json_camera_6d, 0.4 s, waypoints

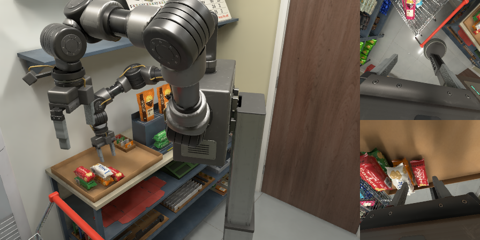R -363 183 1532, 16 94 32, 63 -34 70, 62. L -241 26 723, 0 89 45, 21 -44 87, 110. Base. Camera 1822, 0 -89 -45
{"right": {"position": [-0.363, 0.183, 1.532], "rotation": [-0.760, -0.091, 0.643, 0.630, -0.343, 0.697], "gripper": 0.062}, "left": {"position": [-0.241, 0.026, 0.723], "rotation": [-0.978, -0.094, 0.185, 0.208, -0.438, 0.874], "gripper": 0.110}, "base": [0.000, 0.000, 0.000]}

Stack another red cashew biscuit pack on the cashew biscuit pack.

{"right": {"position": [-0.332, 0.212, 1.535], "rotation": [-0.747, -0.097, 0.658, 0.646, -0.337, 0.684], "gripper": 0.062}, "left": {"position": [-0.241, 0.026, 0.722], "rotation": [-0.978, -0.094, 0.185, 0.208, -0.439, 0.874], "gripper": 0.110}, "base": [0.000, 0.000, 0.000]}
